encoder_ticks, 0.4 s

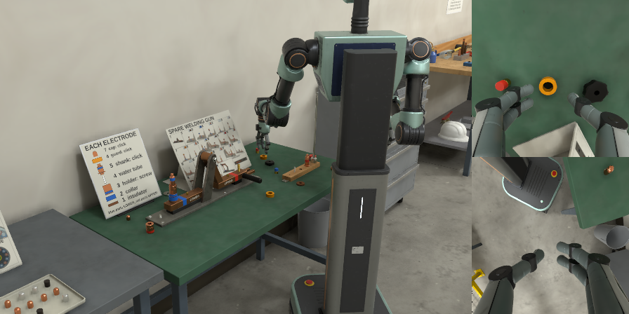R joints -21 -3 130 -3 -110 -32, 293 -230 148, -1 0 -100, 87 50 0, 19, tips 0 -18 146, 12 18 147, -12 17 147. L joints 20 9 69 9 -90 13, 521 310 58, -1 0 -100, -96 -28 1, 52, tips 0 35 145, 12 -34 146, -12 -34 146. Torso joints 825. Base. Camera -1873 571 940, 93 -5 -36, -5 -100 -1
1812,2012,3532,2014,798,1682,19,0,-18,146,12,18,147,-12,17,147,2274,2151,2836,2147,1028,2193,52,0,35,145,12,-34,146,-12,-34,146,825,0,0,2048

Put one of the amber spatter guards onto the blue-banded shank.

1813,2013,3531,2014,797,1682,18,0,-18,146,12,18,147,-12,17,147,2274,2150,2832,2146,1037,2194,52,0,35,145,12,-34,146,-12,-35,146,825,0,0,2048
